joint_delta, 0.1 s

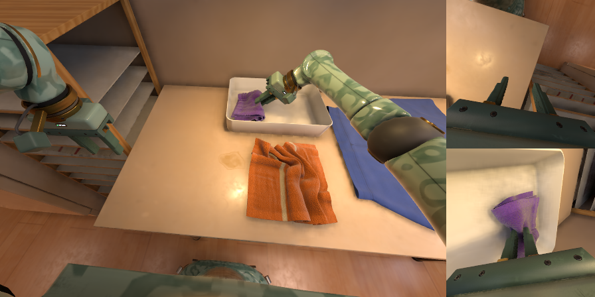R joints 88 16 -64 42 119 -79 37, 728 -93 60, 17 62 -76, -7 78 62, 13. L joints 98 75 -71 133 139 -123 104, 401 306 153, 0 -1 -100, -4 100 -1, 51. Torso joints 182. Base. Head 5 55. Camera 212 6 462, 57 5 -82, 9 -100 0

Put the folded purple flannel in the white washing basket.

R487503518478517498466495 B500500500
